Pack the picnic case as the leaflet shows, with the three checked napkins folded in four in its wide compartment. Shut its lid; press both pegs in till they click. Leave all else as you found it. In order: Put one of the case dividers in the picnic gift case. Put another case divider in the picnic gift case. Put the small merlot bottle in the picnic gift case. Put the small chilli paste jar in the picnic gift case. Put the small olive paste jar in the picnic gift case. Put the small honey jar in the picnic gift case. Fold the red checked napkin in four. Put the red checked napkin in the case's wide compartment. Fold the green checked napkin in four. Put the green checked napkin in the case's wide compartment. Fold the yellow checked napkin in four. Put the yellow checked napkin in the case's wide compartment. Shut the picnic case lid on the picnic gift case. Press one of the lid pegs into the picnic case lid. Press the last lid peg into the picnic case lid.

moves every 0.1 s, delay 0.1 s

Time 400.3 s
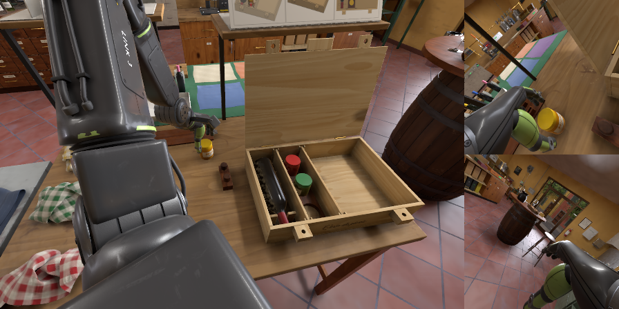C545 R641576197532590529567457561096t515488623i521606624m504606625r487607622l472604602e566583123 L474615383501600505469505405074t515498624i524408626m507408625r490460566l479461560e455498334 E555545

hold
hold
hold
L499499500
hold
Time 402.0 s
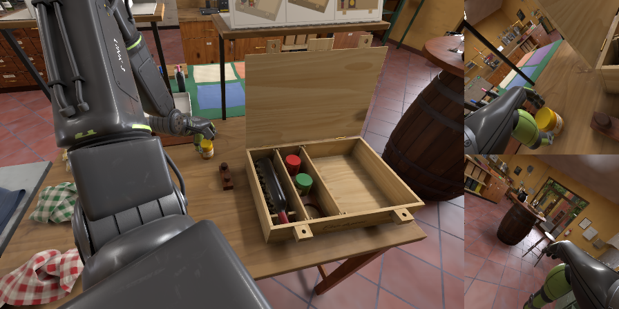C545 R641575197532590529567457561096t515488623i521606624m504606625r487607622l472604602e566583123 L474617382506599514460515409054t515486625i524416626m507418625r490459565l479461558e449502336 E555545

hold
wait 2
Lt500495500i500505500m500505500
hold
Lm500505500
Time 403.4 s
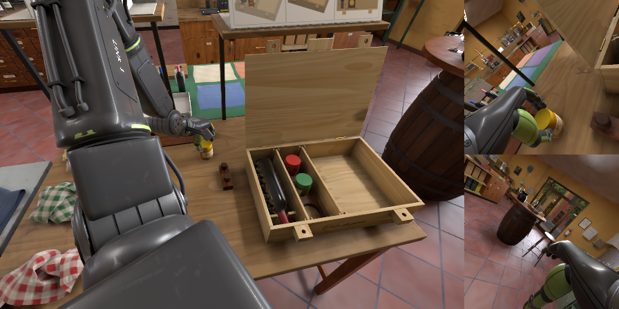C545 R641576197532590529567457561096t515488623i521606624m504606625r487607622l472604602e566583123 L474618382507599515460516410043t515482625i524426626m506421626r490460566l478461560e448503336 E555545

Lt502480495i499512497m500511497r500500497
Lt502478494i498512497m500510497l501500497
Lt502477494i498513497m499511497r500500497l500500497
Lr500500497
Lr500500497l500500498
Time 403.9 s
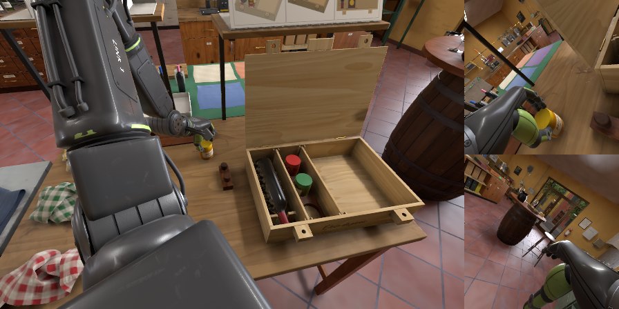C545 R641576197532590529567457561096t515488623i521606624m504606625r487607622l472604602e566583123 L474618382507599515460516410039t515480624i524427625m506424625r490460562l479461556e448503336 E555545

Lr500500497l501499498
Lt501485497i499510498m501507498l501499498
Lr500499497l500499498
Lm500507499l500500498
Ll500499498
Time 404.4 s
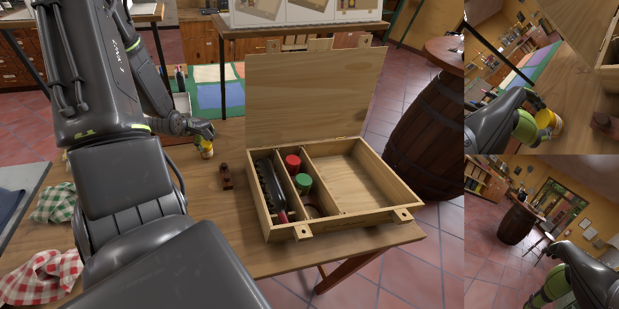C545 R641576197532590529567457561096t515488623i521606624m504606625r487607622l472604602e566583123 L474618382507599515460516410039t515480624i524427625m506424625r491460558l479459553e448503336 E555545

L500499500r499499499
L500496500
L500492500
L500489500i499509499r500498499l500500499
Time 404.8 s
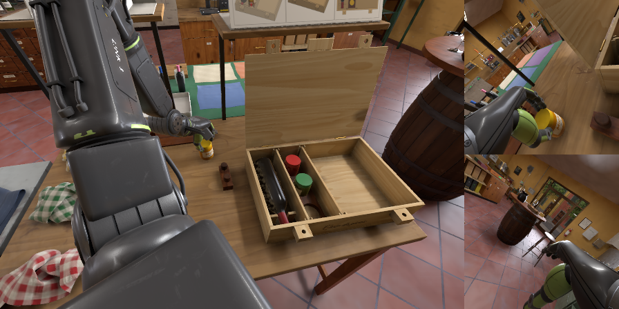C545 R641576197532590529567457561096t515488623i521606624m504606625r487607622l472604602e566583123 L474617382506599515460516410039t515480624i524428625m506424625r490459557l479458551e448502336 E555545

L500489500
L500489500t501483496i499510498m500508498
L500489500t501480496i499511498m500509498
Lt501478495i499512497m500510497
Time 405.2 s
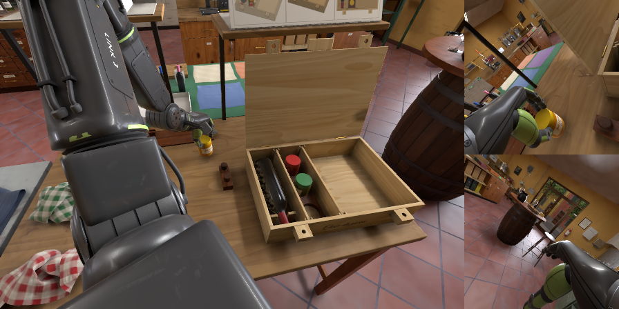C545 R641576197532590529567457561096t515488623i521606624m504606625r487607622l472604602e566583123 L474612382507599515460516410039t515480624i524428626m506424625r490457556l478459550e448499333 E555545

L501497500t501477494i499512497
Lm500510497
hold
hold
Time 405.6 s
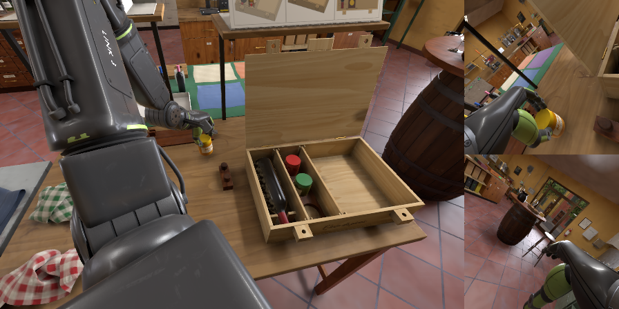C545 R641576197532590529567457561096t515488623i521606624m504606625r487607622l472604602e566583123 L474611382507599515460516410039t515480624i524428625m506425625r490457556l478459550e448497331 E555545

L501494498500503500500
L502488495500507500500
L502483492500511500500
L503480490500513500500
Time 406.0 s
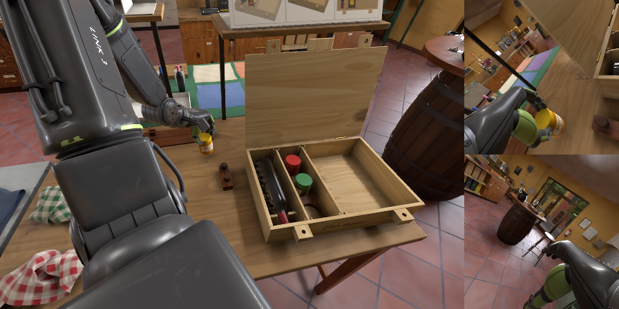C545 R641576197532590529567457561096t515488623i521606624m504606625r487607622l472604602e566583123 L475608381508599514454516413039t515480624i524428625m506425625r490457556l478459550e445496329 E555545

L505478489500515500500
L507478488500516500500
L507482489500515500500
L505486491500512501500
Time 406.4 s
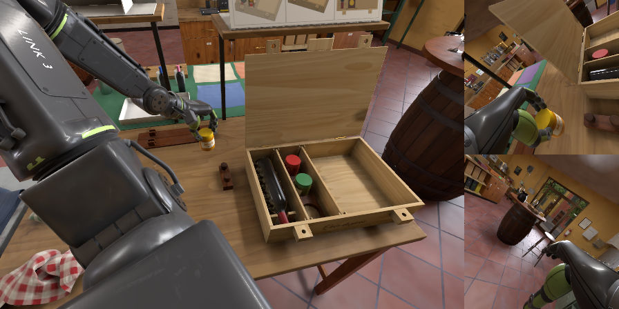C545 R641576197532590529567457561096t515488623i521606624m504606625r487607622l472604602e566583123 L477599376511599512435516426039t515480624i524428625m506425625r490457556l478459550e429497317 E555545

L505489492500510501500
L508490490500513500500
L512491487499516500500
L515492486499518500500
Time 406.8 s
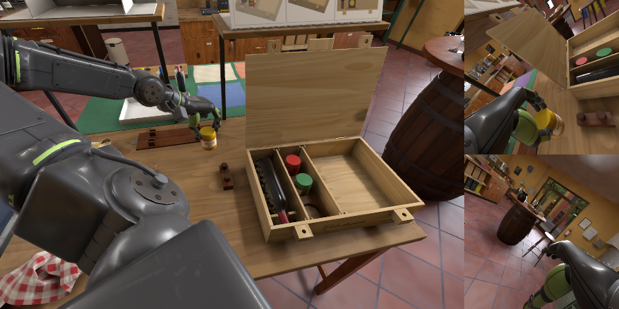C545 R641575197532590529567457561096t515488623i521606624m504606625r487607622l472604602e566583123 L480595371512599510422516440039t515480624i524428625m506425625r490457556l478459550e407516307 E555545

L516493485500518500500
L518493484500518499500
L520494484500518499500
L521495485500517500500t503477494i498512497
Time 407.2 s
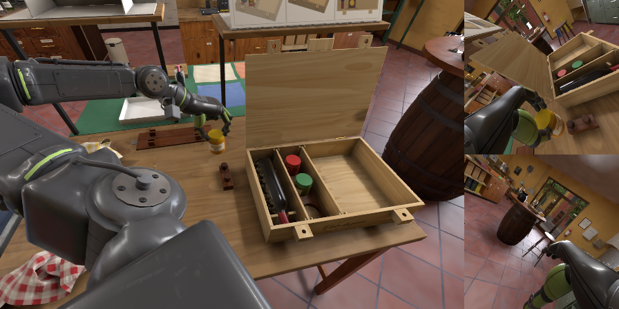C545 R641576197532590529567457561096t515488623i521606624m504606625r487607622l472604602e566583123 L487592364515599506408516463039t515480624i524428625m506425625r490457556l478459550e401530308 E555545

L523496485500517500500
L525496484499517500500
L527496484499517500500
L528497484500517500500e514507525
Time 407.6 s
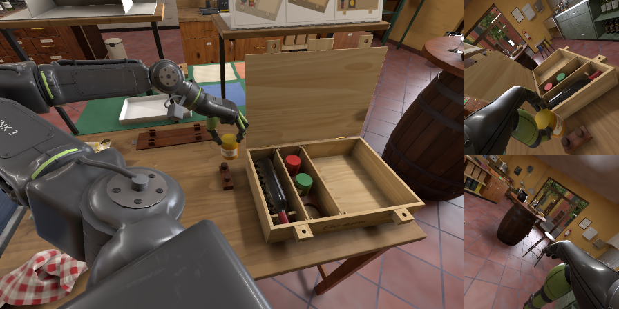C545 R641575197532590529567457561096t515488623i521606624m504606625r487607622l472604602e566583123 L498591357516599502402516488039t516480624i524428625m506425625r490457556l478459550e403536315 E555545

L529498484500517500500e517506527
L527498485500516500500
L524498487500514500500
L519499490500510500500
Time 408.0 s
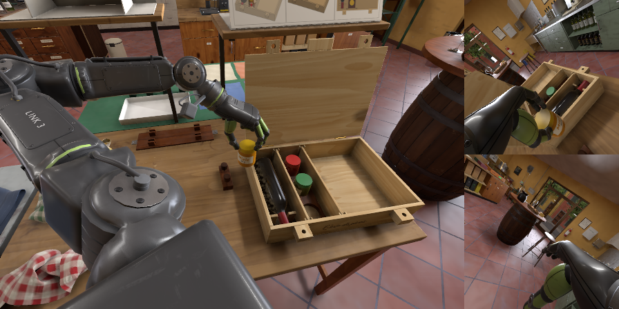C545 R641575197532590529567457561096t515488623i521606624m504606625r487607622l472604602e566583123 L509590350516599498402516513039t516480624i524428625m506425625r490457556l478459550e409540327 E555545

L514499493500507500500
L508499496499504500500
hold
hold
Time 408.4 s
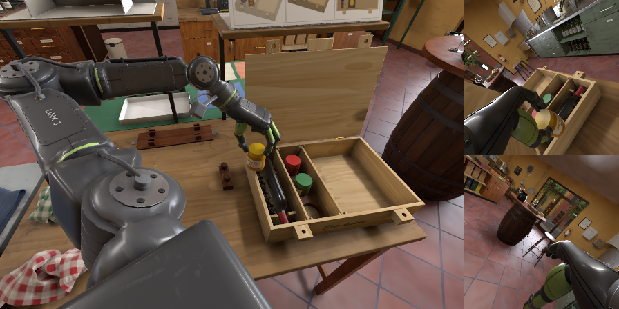C545 R641576197532590529567457561096t515488623i521606624m504606625r487607622l472604602e566583123 L514590347515599496404516522039t516480624i524428625m506425625r490457556l478459550e413543333 E555545

L507499497500502500500
L516499493500504500500
L526500488500507500500
L534500485500510500500
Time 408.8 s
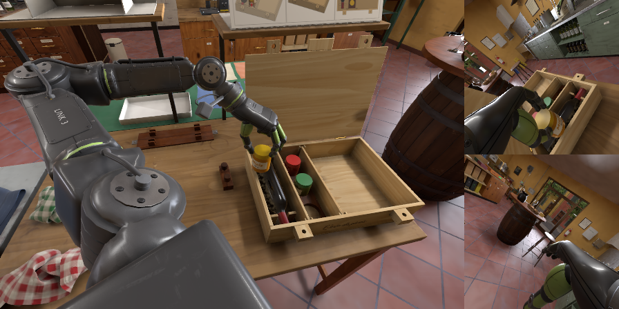C545 R641575197532590529567457561096t515488623i521606624m504606625r487607622l472604602e566583123 L519590345515599495405516526039t516480624i524428625m506425625r490457556l478459550e416544336 E555545

L537500483500511500500t501477494
L537500482500512500500
L536500481501514500500
L535501481501515499500
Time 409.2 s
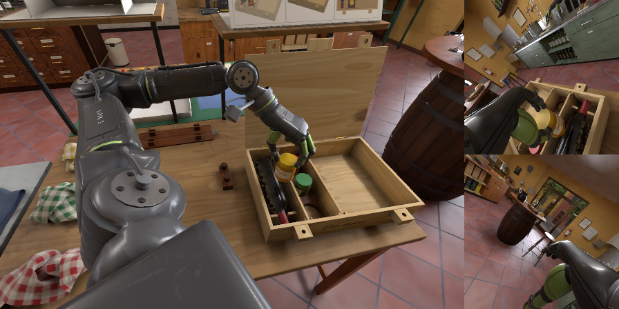C545 R641576197532590528567457561096t515488623i521606624m504606625r487607622l472604602e566583123 L534590337514599493411516543039t515480624i524428625m506425625r490457556l478459550e431553347 E555545

L534502481500516499500
L531503482500517500500
L526508482500516500500e540512509
L520515484500514499500
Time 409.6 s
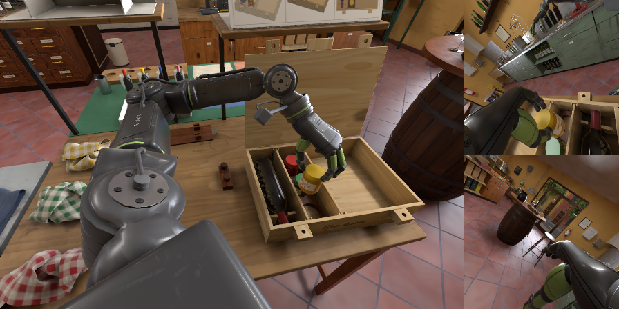C545 R641576197532590528567457561096t515488623i521606624m504606625r487607622l472604602e566583123 L549592329512599490425516564039t515480624i524428625m506425625r490457556l478459550e451562355 E555545

L512525489500510499500
L506532494500506500500
L501528497
L499517500
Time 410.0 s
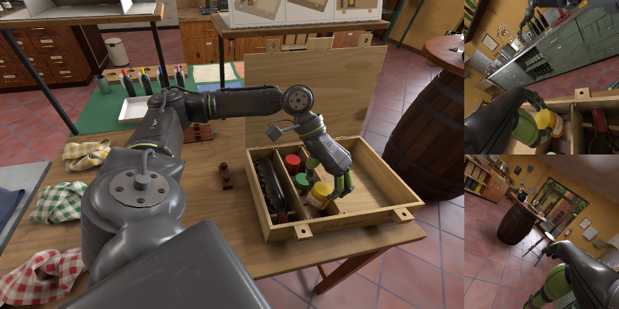C545 R641575197532590529567457561096t515488623i521606624m504606625r487607622l472604602e566582123 L554604324510599488434516573039t515480624i524428625m506425625r490457556l478459550e461567356 E555545

L499507500
L499501500
hold
hold
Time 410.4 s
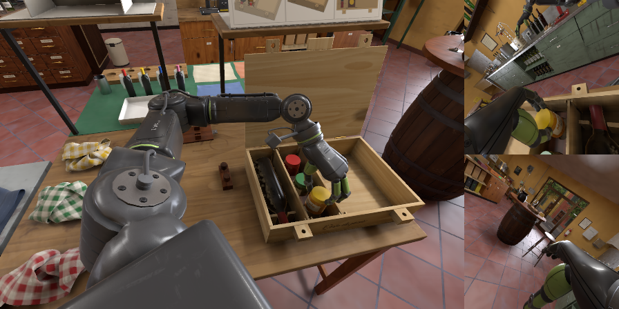C545 R641575197532590529567457561096t515488623i521606624m504606625r487607622l472604602e566582123 L554607324511599488434516573039t515480624i524428625m506425625r490457556l478459550e460569356 E555545

L499499500
L498501500
L498503499
L498504499
L498504499
L498504499
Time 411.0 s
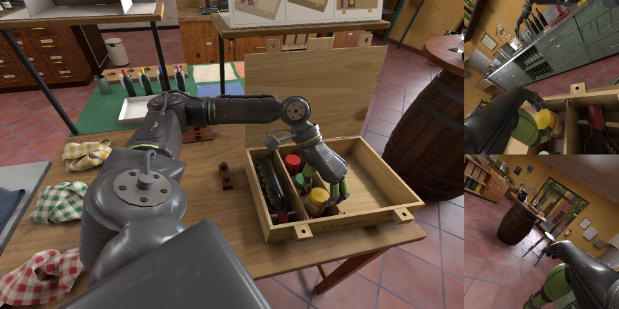C545 R641575197532590529567457561096t515488623i521606624m504606625r487607622l472604602e566582123 L553609324511599488434516573039t515480624i524428625m506425625r490457556l478459550e460569356 E555545

L498503499
L499503500
L500504500
L500504500
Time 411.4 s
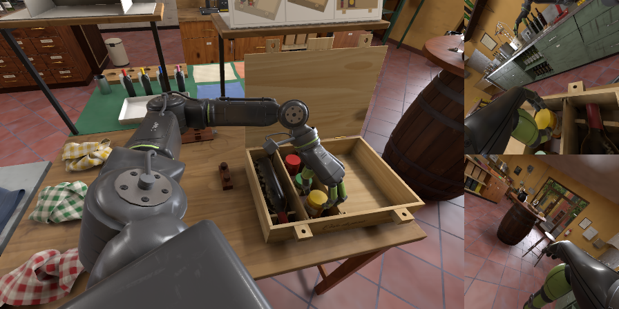C545 R641575197532590529567457561096t515488623i521606624m504606625r487607622l472604602e566582123 L553611324511599489434516573039t515480624i524428625m506425625r490457556l478459550e459570356 E555545

L499504500
L499504500
L499504500
L500503500
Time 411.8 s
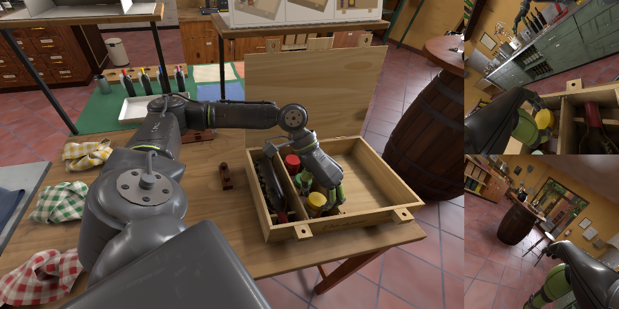C545 R641575197532590529567457561096t515488623i521606624m504606625r487607622l472604602e566582123 L553613324511599488434516573039t515480624i524428625m506425625r490457556l478459550e459571355 E555545

L500503500
L499504500
L499504500
L499504501
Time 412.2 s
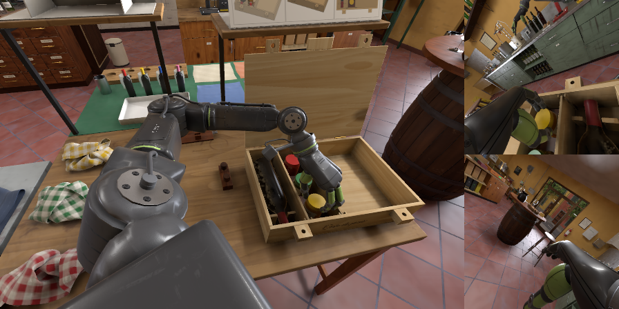C545 R641575197532590529567457561096t515488623i521606624m504606625r487607622l472604602e566582123 L553615324511599488434516573039t515480624i524428625m506425625r490457556l478459550e459572355 E555545

L499505501
L500498501
hold
hold
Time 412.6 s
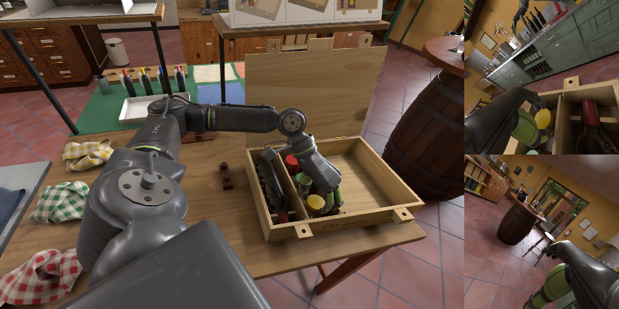C545 R641575197532590529567457561096t515488623i521606624m504606625r487607622l472604602e566582123 L553615324511599489434516573039t516480624i524428625m506424625r490457556l478459550e460572356 E555545

hold
hold
hold
L499500500t500489498i499507499m500505499
Lt501500500i500501500m500501500
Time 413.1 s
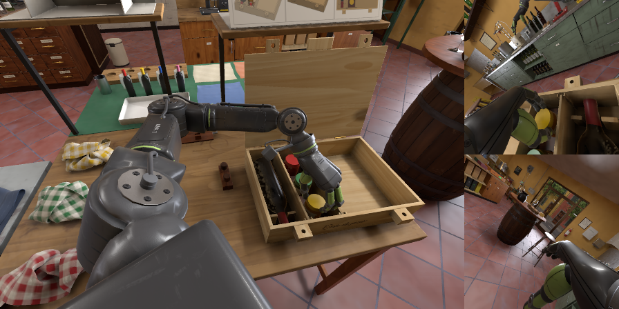C545 R641575197532590529567457561096t515488623i521606624m504606625r487607622l472604602e566582123 L553615324511599488434516573039t515480624i524428625m506424625r490457556l478459550e459572355 E555545

Lt500502500i500498500m500498500
Lt500503500i500496500m500496500
Lt499505500i500493500m500494500r500501502l500501501
Lt499505500m500496500r500503504l500501503
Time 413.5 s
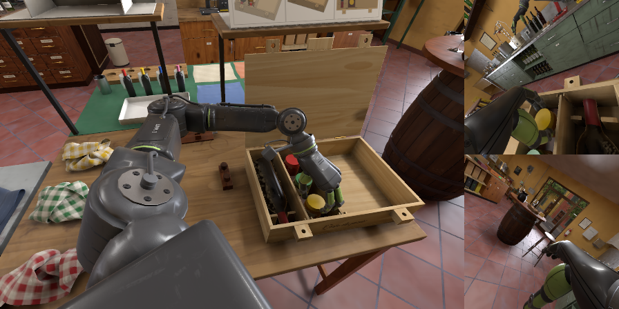C545 R641575197532590529567457561096t515488623i521606624m504606625r487607622l472604602e566582123 L553615324511599488434516573044t516483624i524425626m506422625r490457556l478459550e459572355 E555545

Lt499503500m500499500r500501505l501502506
Lm500501500r500501503l500500504
Lt500499500r500500502l500501503
Lm500501500r500500502l500500502
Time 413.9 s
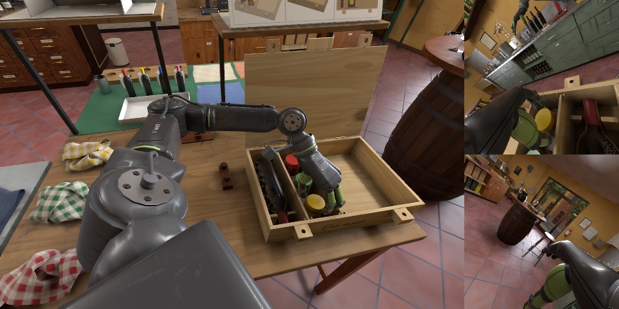C545 R641575197532590529567457561096t515488623i521606624m504606625r487607622l472604602e566582123 L553616324511599488434516573053t515487624i524420626m506419625r490459561l478460555e459572355 E555545

Lr500500502
Lr500500502l501500502
Lr500500502
Lr500500502l500500502
Lr500500502
L500495500l500500501
L500488500r500501501
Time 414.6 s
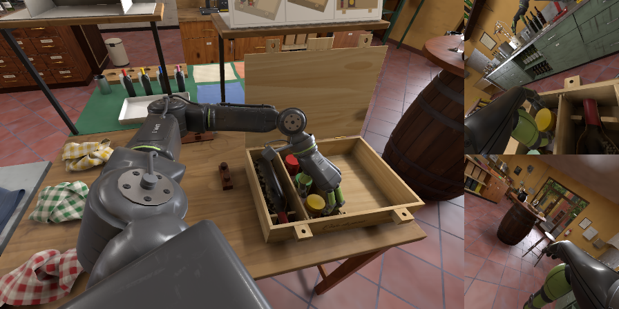C545 R641575197532590529567457561096t515488623i521606624m504606625r487607622l472604602e566582123 L553615324511599488434516573051t515486624i524420626m506420625r490459565l478461559e459572355 E555545

L499482500
L499481500
L499485500
L499493500
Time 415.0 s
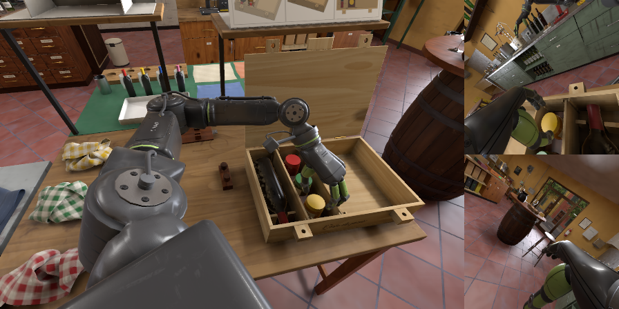C545 R641575197532590529567457561096t515488623i521606624m504606625r487607622l472604602e566582123 L553608324511599489434516573051t515486624i524420626m506420625r490460566l478461559e460570356 E555545

hold
hold
L499490502t500510500i500491500m500491500
L497479503
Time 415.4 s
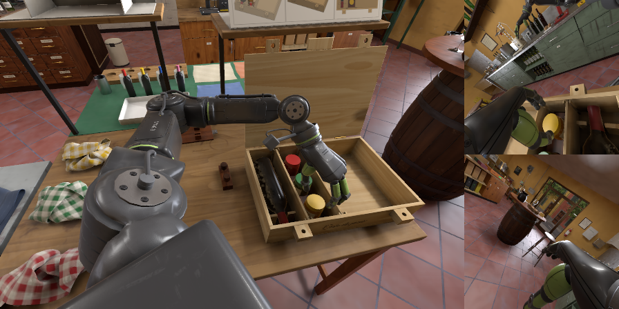C545 R641575197532590529567457561096t515488623i521606624m504606625r487607622l472604602e566582123 L553607324511599488434516573052t515486624i524420626m506420625r490460566l478461559e460570356 E555545

L494469506500498500500t500508500
L492464508500494501500
L492469509500489501500m500499500
L492475510500484501500
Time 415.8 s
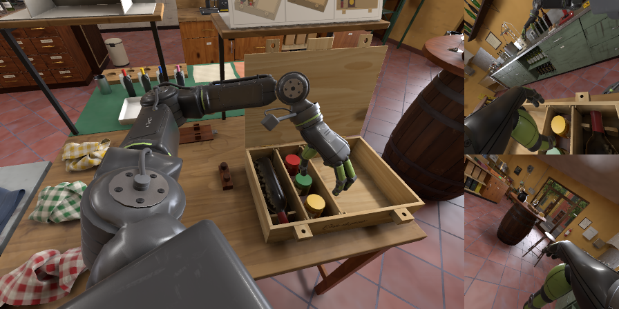C545 R641575197532590529567457561096t515488623i521606624m504606625r487607622l472604602e566582123 L550594327511599489429515569070t515496624i524411626m506411625r490460566l478461559e458565356 E555545

L493481509501483501500
L493483509501482501500
L493484509500482502500
L492486509500482502500
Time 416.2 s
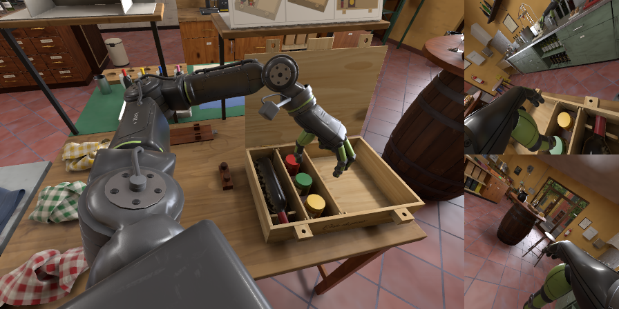C545 R641575197532590529567457561096t515488623i521606624m504606625r487607622l472604602e566582123 L547586331511599493413513548070t515496624i524411626m506411625r490460566l478461559e451560355 E555545

L493489509501482501500
L493491510501482501500
L493492510501482502500
L494495509500483502500
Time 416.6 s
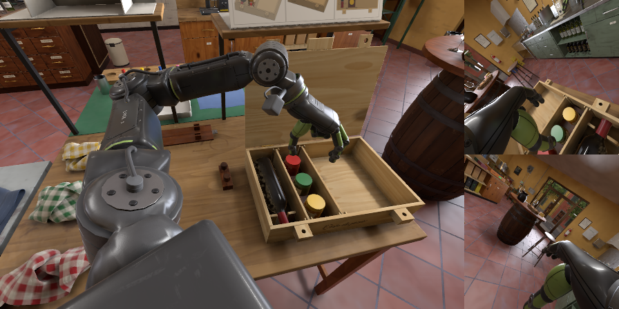C545 R641575197532590529567457561096t515488623i521606624m504606625r487607622l472604602e566582123 L544581335510599497403511522070t515496624i524411626m506411625r490460566l478461559e445557354 E555545

L496497507500487501500
L497498505501492500500
L498499502501496500500
hold
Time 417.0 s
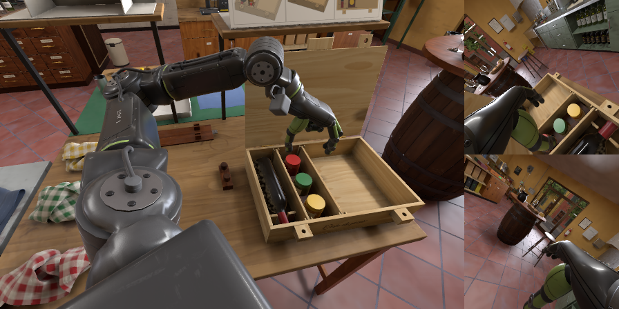C545 R641575197532590529567457561096t515488623i521606624m504606625r487607622l472604602e566582123 L543580338509600500401509506070t515496624i524411626m506411625r490460566l478461559e443556353 E555545

L500500501
hold
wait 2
B500500502
B498500508
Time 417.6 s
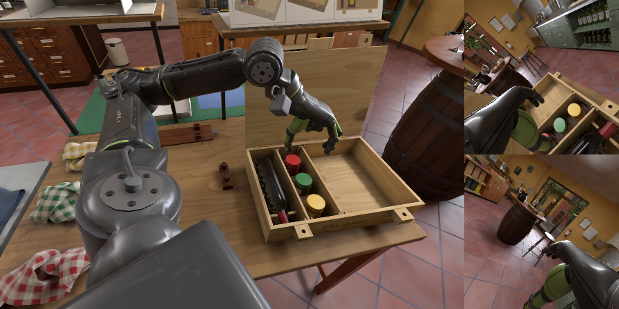C545 R641575197532590529567457561096t515488623i521606624m504606625r487607622l472604602e566582123 L543580338509600500401509505070t515496624i524411626m506411625r490460566l478461559e443556353 E555545

B496500516
B494500525
B493500533
B491500542
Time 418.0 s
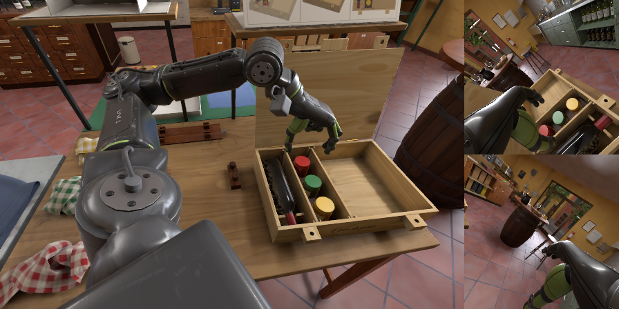C545 R641575197532590529567457561096t515488623i521606624m504606625r487607622l472604602e565582122 L543580338509600500401509505070t515496624i524411626m506411625r490460566l478461559e445556354 E555545

B490500549
B488499555
B487499561
B485499567
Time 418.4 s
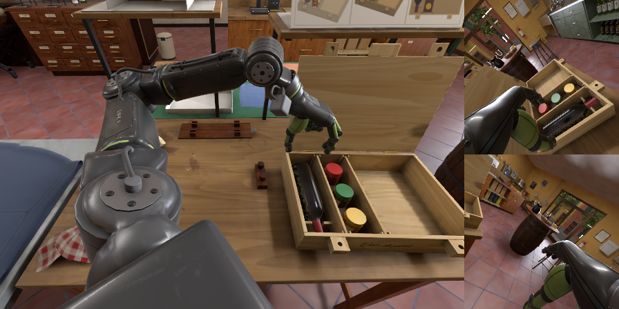C545 R641575197532590528567457561096t515488623i521606624m504606625r487607622l472604602e564582122 L543580338509600500401509505070t515496624i524411626m506411625r490460566l478461559e446556355 E555545

B485499571
B484499575
B483499578
B482499581
